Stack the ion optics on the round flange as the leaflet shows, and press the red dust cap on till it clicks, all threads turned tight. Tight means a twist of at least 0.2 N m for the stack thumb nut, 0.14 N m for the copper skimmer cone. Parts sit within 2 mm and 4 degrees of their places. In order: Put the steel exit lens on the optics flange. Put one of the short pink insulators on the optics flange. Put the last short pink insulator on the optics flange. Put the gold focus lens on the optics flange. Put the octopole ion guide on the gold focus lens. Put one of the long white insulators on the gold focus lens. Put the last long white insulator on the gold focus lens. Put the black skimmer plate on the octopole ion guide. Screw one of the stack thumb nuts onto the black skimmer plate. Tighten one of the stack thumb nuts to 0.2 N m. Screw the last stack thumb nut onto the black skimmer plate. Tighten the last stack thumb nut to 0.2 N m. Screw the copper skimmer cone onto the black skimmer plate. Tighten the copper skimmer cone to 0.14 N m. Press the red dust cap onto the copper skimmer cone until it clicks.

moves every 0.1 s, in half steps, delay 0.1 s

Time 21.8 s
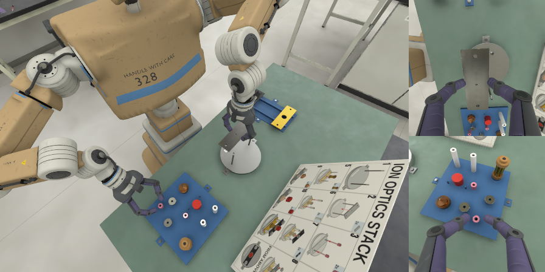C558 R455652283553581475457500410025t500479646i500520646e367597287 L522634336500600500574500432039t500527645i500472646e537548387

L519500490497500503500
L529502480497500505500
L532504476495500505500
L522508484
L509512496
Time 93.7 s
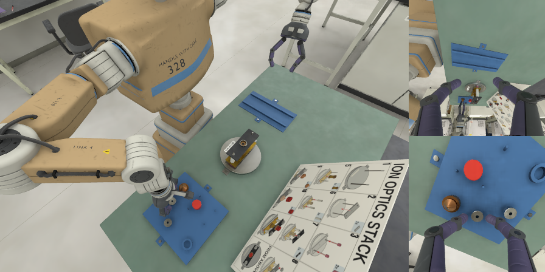C558 R466657287499600501475500403029t500477646i500523647e418565283 L571623407477587455589500455060t500539646i500462646e571558492

R498506502t500505500i500494500
R498502502500500500500t500502499i500496498
R500498502t500508497i500489496
R500498502t500512495i500482493
Rt500513495i500480492
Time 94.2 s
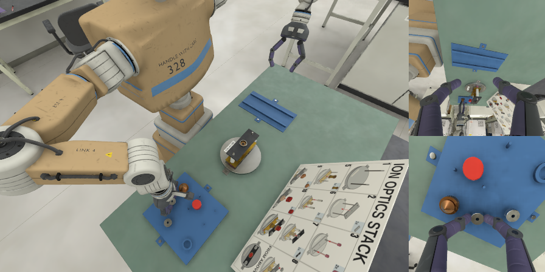C558 R466659287500600500476500403020t500482646i500519646e418566283 L571623407477586455589500455060t500539646i500462646e571558492

hold
R500490502
R500478502i500481493
R512464511500496500500
R531452525500490500500
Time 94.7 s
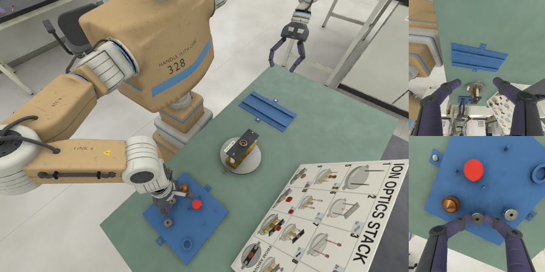C558 R466657287500600500476500403019t500483645i500519646e417565283 L571623406477587455589500455060t500539646i500462646e571558492

R553444540500484500500
R567442551500480500500e572448516
R574444557500478500500
R575450559500478500500
R575458561500480500500
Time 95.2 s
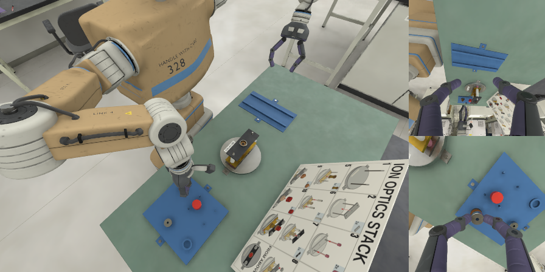C558 R482643298500600500492500400019t500483645i500519646e431554286 L572623407477587455589500455060t500539646i500462646e571558492

R578462564502480500500
R580466566502478498500
R576470566500478498500
R578474566500480500500
R580480566500480500500e581484561
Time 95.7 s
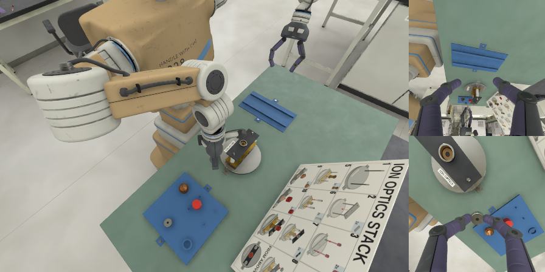C558 R503634315500600499512500401019t500483645i500519646e453547296 L572623407477587455589500455060t500539646i500462646e571558492

R582486567500480498500
R582488567500480498500
R579494562500482498500
R572498556500486498500
R558500545500492498500
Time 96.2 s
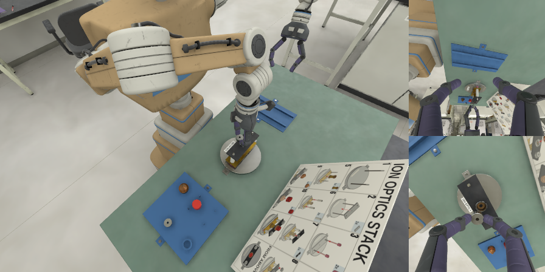C558 R525632333499600500529500404019t500483645i500519646e474545314 L572623407477586455589500455060t500539646i500462646e571558492

R537500528
R517500514500498498500
hold
R498498500500500498500
hold
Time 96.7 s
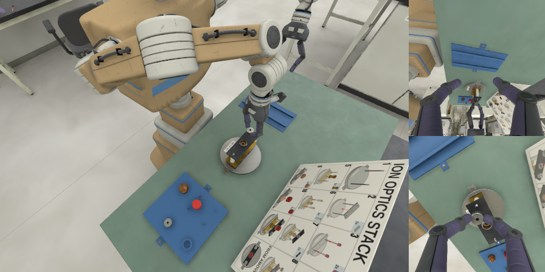C558 R533632338499600500532500405019t500483645i500519646e482547324 L572623407477586455589500455060t500539646i500462646e571558492

hold
hold
hold
R494498499
hold
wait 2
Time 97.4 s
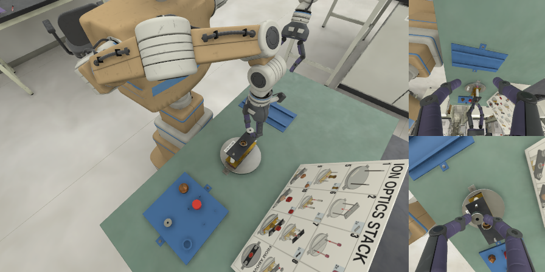C558 R533632338500600500531500405019t500483645i500519646e481547323 L572623407477586455589500455060t500539646i500462646e571558492

R500498502500496500500
R502498502500490500500
R503500503500482500500
R507500506500478500500
R509500506500476500500
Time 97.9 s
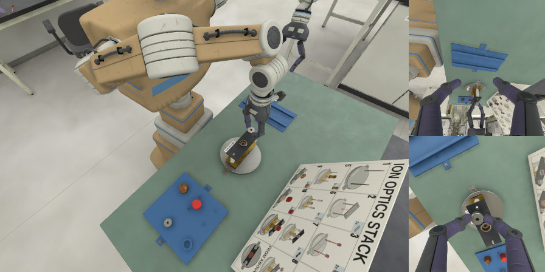C558 R534633339500600500540500408019t500483645i500519646e482547324 L572623407477586455589500455060t500539646i500462646e571558492

R509500506500476500500
R505504503500482500500
R500508500500490500500
R498510502500496498500
R498510502
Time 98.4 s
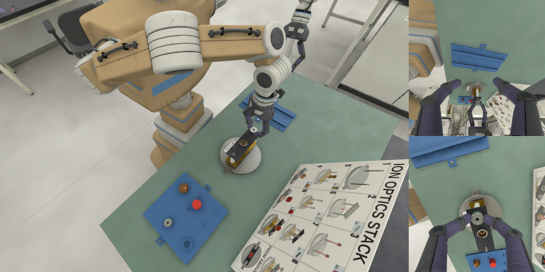C558 R536634340499600500554500416019t500483645i500519646e484548328 L572623407477586455589500455060t500539646i500462646e571558492

R496508499
R496506499
R496502499500500500500
hold
hold
R498498500500550500500
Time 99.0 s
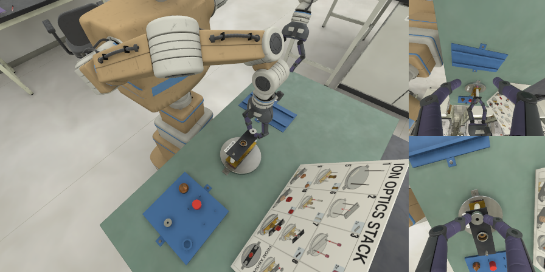C558 R536637340500600500554500416019t500483646i500518646e484549327 L572623407477586455589500455060t500539646i500462646e571558492

R498498500500600500500
R496498499500620500500e507518495
R496498499500622500500e504510499
R496498499500622500500e502508498
R496498499500624500500e502504500
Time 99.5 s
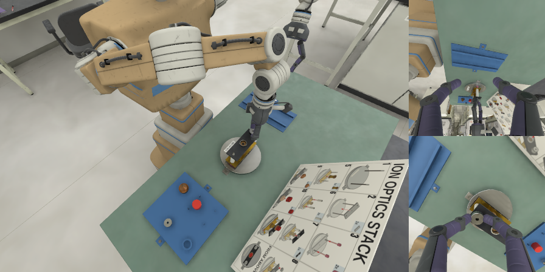C558 R536637340499600500479500402019t500483646i500518646e485552326 L572623407477586455589500455060t500539646i500462646e571558492

R496498499500622500500e502500502
R496498501498620500500e502502502
R496498501498622500500e500504500
R494498501500620500500e500502500
R494498501500624500500e502500502
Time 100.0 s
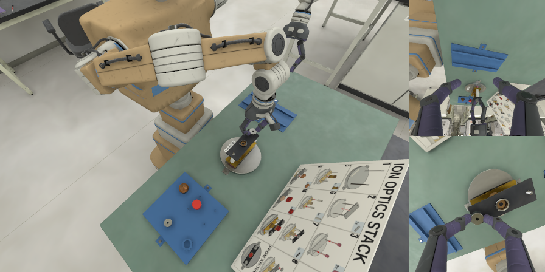C558 R536637340500600500403500477019t500483646i500518646e485552325 L572623407477586455589500455060t500539646i500462646e571558492

R496498501500622500500e503504503
R496498501500622500500e503506503
R496498501500620500500e503504505
R496498501500622500500e501500504
R496498501500620500500e503498507
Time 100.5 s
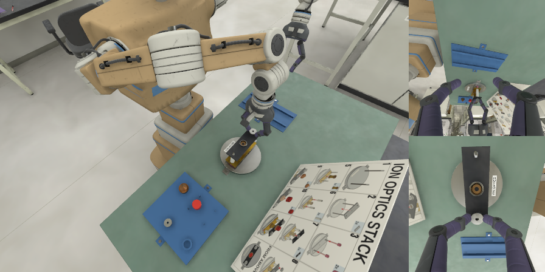C558 R536637340500600500438500578019t500482646i500518646e485552325 L572623407477586455589500455060t500539646i500462646e571558492

R496498501500622500500e503502505
R495498503500624500500e503504505
R495498503500622498500e503502505
R498498502500622498500e503502505
R498496502500620500500t500514495i500483494e505506505
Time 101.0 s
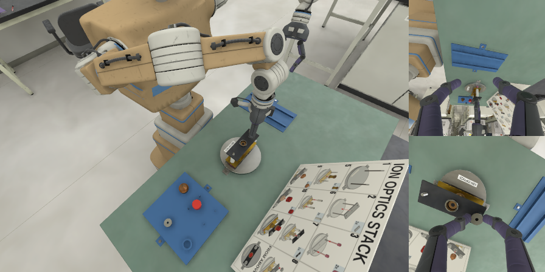C558 R536637340500600499544501590019t500482646i500518646e485551325 L572623407477586455589500455060t500539646i500462646e571558492

R498498502500620500500e505506505
R498498502500624500500e503502505
R498498502500624498500t500511496i500487495e503504503
R498498502500620498500t500503499i500495499
R498498500500606498500t500499500i500501500e504510499
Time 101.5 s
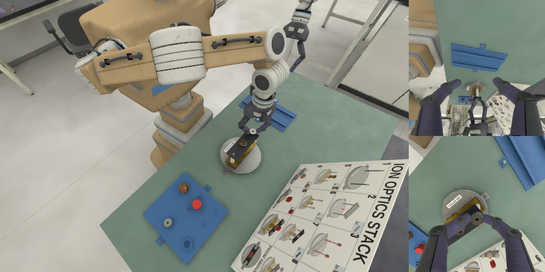C558 R536637340499600499600501500019t500482646i500518646e485552326 L572623407477586455589500455060t500539646i500462646e571558492

R498498500500522500500t500496500i500503500
R496498501500432500500t500496500i500504500
R496498499500388500500
R497498497502378500500t500498500
R496500499502378500500e495482513
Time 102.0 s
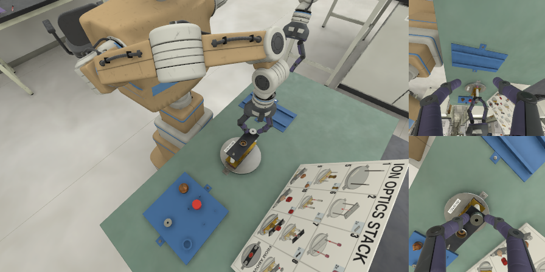C558 R536637340500600499600500503028t500477646i500522647e485550326 L572623407477586455589500455060t500539646i500462646e571558492

R496500499500378500500t500499500i500501500
R496498499500378498500
R496496499500380498500
R496498499500380500500e500492510
R496498499500380500500e503500505
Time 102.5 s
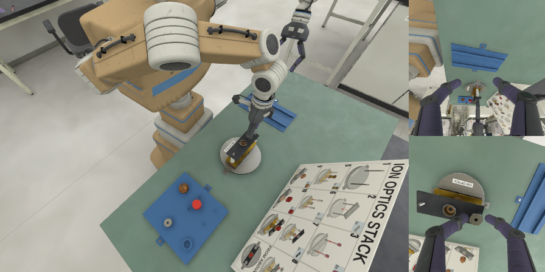C558 R536637340501600500540500592031t500476646i500523647e483545329 L572623407477586455589500455060t500539646i500462646e571558492

R498498500500380500500e502504500
R496498499500380500500e502506498
R496498499500378500500e504506501
R496498499500376500500e502504500
R496498499500380500500e503504503
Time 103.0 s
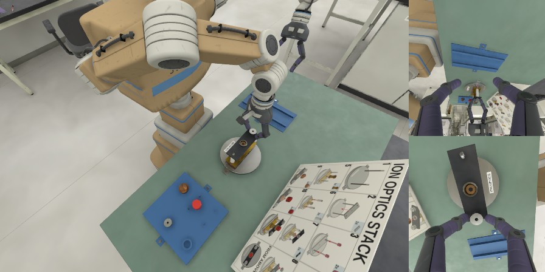C558 R536637340500600500435500576031t500476646i500523647e483545329 L572623407477586455589500455060t500539646i500462646e571558492

R498498500500378498500e503502503
R498498502500380498500e503502503
R496496501498380500500e503504503
R496496499498380500500
R496498499500380500500e503502505
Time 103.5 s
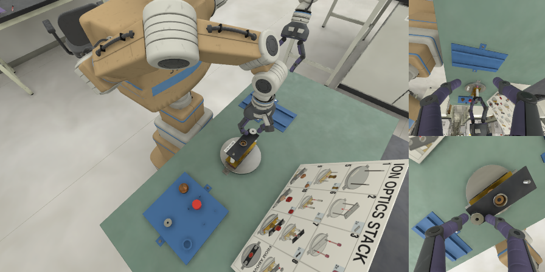C558 R536637340500600501403500474031t500476646i500523647e483545329 L572623407477586455589500455060t500539646i500462646e571558492

R496498501500380500500e504506501
R498498500500378500500e502508498
R498498500500380500500e504508501
R496498499500380500500t500505500i500494500e503504503
R496498499500378500500
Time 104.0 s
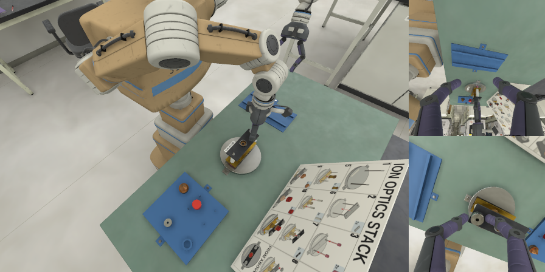C558 R536637340500600500481500402031t500476646i500523647e483545330 L572623407477586455589500455060t500539646i500462646e571558492

R496498501500394500500t500505500i500494500
R496496501500476498500t500501500i500498500
R498496500500568498500t500505498i500491497
R498498500500614500500t500509496i500483493
R496498499500624500500t500512495i500479491
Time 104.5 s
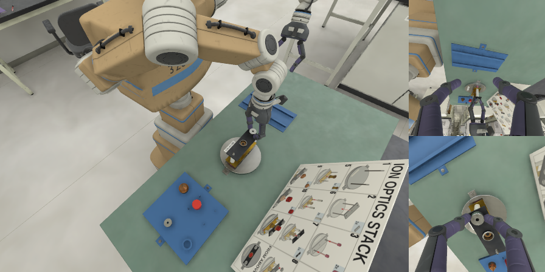C558 R536637340500600500523500403022t500481646i500520647e483544330 L572623407477586455589500455060t500539646i500462646e571558492

R496498501500622500500
R496496501500622500500t500512496i500480492
R496496501500620500500
R496496501500622500500
R496498501500620500500e507516497
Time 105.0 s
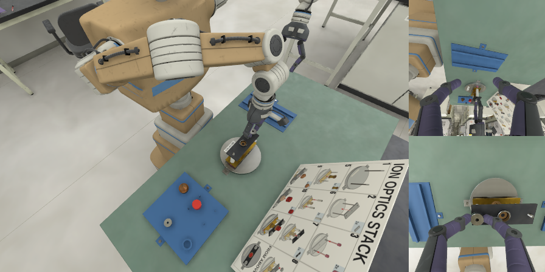C558 R536637340500600500421500438019t500482646i500518646e485550326 L572623407477586455589500455060t500539646i500462646e571558492

R496498501500620500500e505508503
R495496503498620500500e505502507
R495496503498622500500e503504505
R498496502500620500500e503504505
R498496502502622500500e503500507
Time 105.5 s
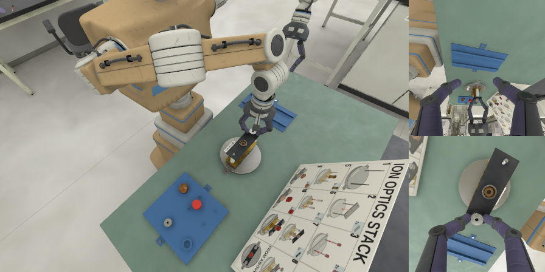C558 R536637340500600499410501544019t500482646i500518646e485552325 L572623407477586455589500455060t500539646i500462646e571558492

R498496502500620500500e503500507
R498498502500620500500e503506503
R498496502500620498500e503504503
R498496502500620498500e503500505
R498496502500622500500e501500504
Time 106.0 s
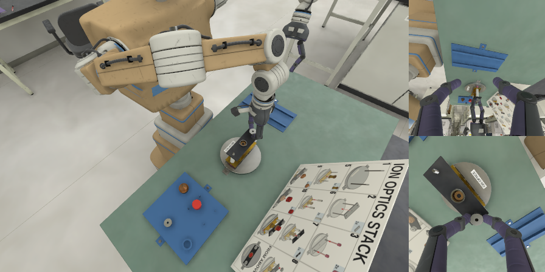C558 R536637340500600500500500600019t500482646i500517646e485552325 L572623407477586455589500455060t500539646i500462646e571558492

R498496500500620500500e503502505
R498496500500624500500e503506503
R496496499500620498500e503502503
R496496499500620498500e502502500
R496496499500624498500e502506498
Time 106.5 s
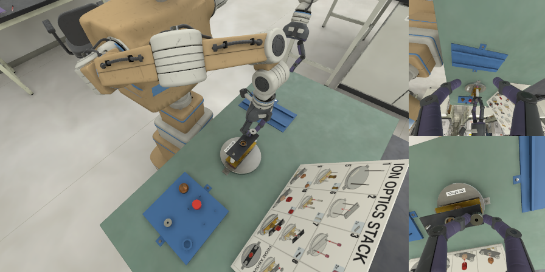C558 R536637340499600500590501544019t500482646i500517646e485552325 L572623407477586455589500455060t500539646i500462646e571558492

R496496499500624500500e504508501
R496496499500616500500t500510496i500486495e504508501
R496496501500570500500t500503499i500495499
R496496501500526498500t500499500i500501500
Rt500497500i500503499
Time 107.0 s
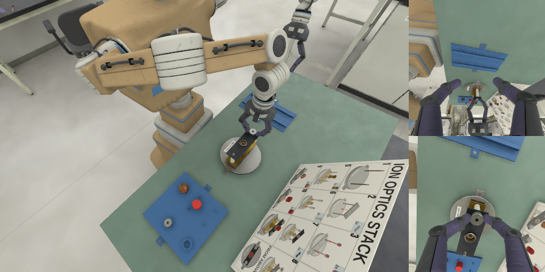C558 R536637340499600500586501450020t500481646i500518647e486554325 L572623407477586455589500455060t500539646i500462646e571558492

R496498499500500500500t500495500i500504499
hold
hold
hold
hold
hold
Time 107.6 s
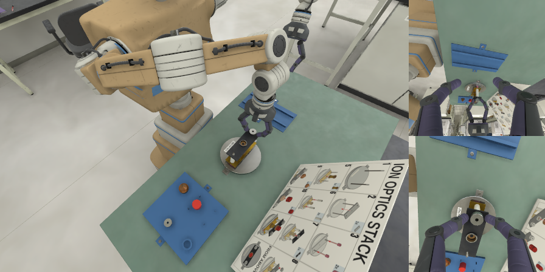C558 R536637340500600500585500448030t500476646i500523646e486554324 L572623407477586455589500455060t500539646i500462646e571558492

R496498501500450500500
R496498501500400500500
R496496499500382500500e495476515
R496496499500378498500
R496496499500378500500
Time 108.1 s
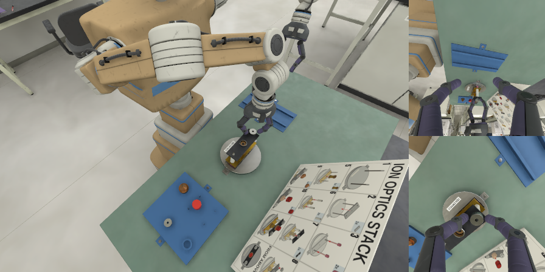C558 R536637340500600500599500514030t500476646i500523646e485551326 L572623407477586455589500455060t500539646i500462646e571558492

R496498499500380500500
R496498499500378500500
R496498499500380500500
R496496501500380500500e500494508
R496496499500380500500e502502502
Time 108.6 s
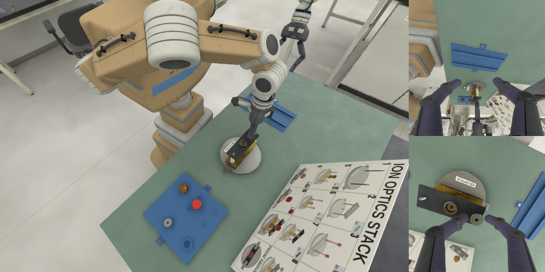C558 R536637340500600500531500595030t500476646i500523646e483545329 L572623407477586455589500455060t500539646i500462646e571558492

R496498499500376500500
R498498500500378500500e503502505
R498498502500378500500e504506501
R496498499500380500500e504506499
R496498499500378500500e504504501
